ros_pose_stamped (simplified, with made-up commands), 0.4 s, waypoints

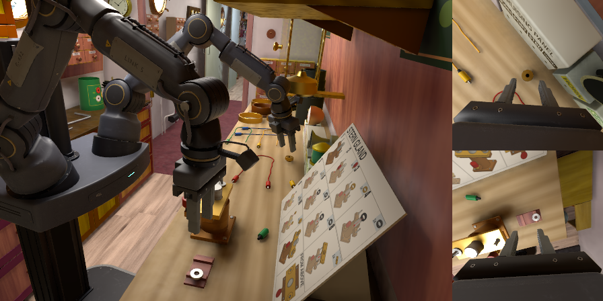R 550 -206 121, 0 0 -100, -5 -100 0, 39. L 605 401 64, 20 27 -94, 80 -59 0, 45. Base. Camera 750 -629 453, -32 87 -38, 93 36 4
right_pose: {position: {x: 0.5501, y: -0.2062, z: 0.1210}, orientation: {x: -1.000, y: 0.027, z: 0.000, w: 0.002}}
right_gripper: {position: 0.0389}
left_pose: {position: {x: 0.6048, y: 0.4010, z: 0.0640}, orientation: {x: -0.879, y: -0.444, z: -0.153, w: 0.076}}
left_gripper: {position: 0.0452}
base: {forward: 0.0000, left: 0.0000, turn_left: 0.000}

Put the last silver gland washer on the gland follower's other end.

right_pose: {position: {x: 0.5547, y: -0.2347, z: 0.0734}, orientation: {x: -1.000, y: -0.029, z: 0.000, w: 0.002}}
left_pose: {position: {x: 0.6048, y: 0.4010, z: 0.0640}, orientation: {x: -0.879, y: -0.445, z: -0.152, w: 0.076}}
base: {forward: 0.0002, left: 0.0000, turn_left: 0.000}
